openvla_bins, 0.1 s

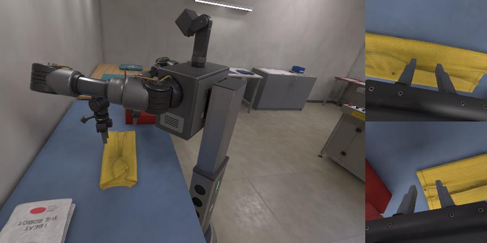R -323 10 1242, -26 87 42, 21 48 -85, 41. L -421 94 1010, -5 88 48, -21 -48 85, 41. Base. Camera 714, 12 -88 -46

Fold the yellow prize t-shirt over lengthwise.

126 130 125 128 126 126 94 128 130 124 128 127 127 96 129 128 126
